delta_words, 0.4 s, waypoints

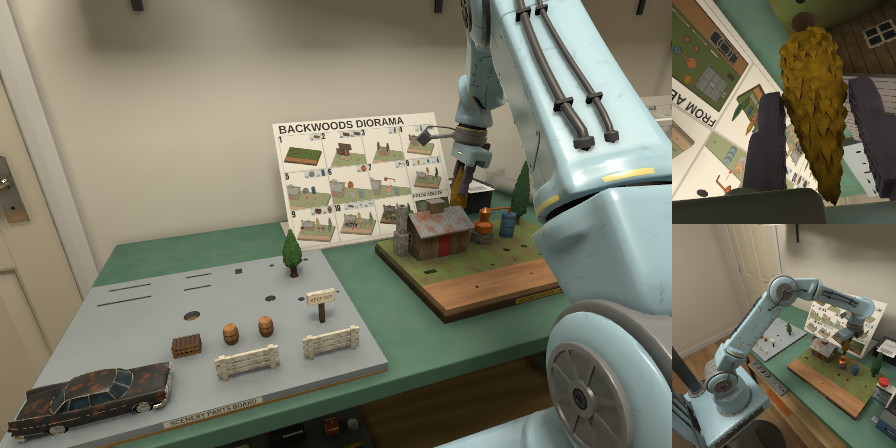R 257 233 760, -17 99 -1, 6 0 -100, 34. Base. Camera 370, -1 39 92, 100 3 0

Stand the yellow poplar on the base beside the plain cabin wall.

R down 16 tipaway 0 close 3 B500500500
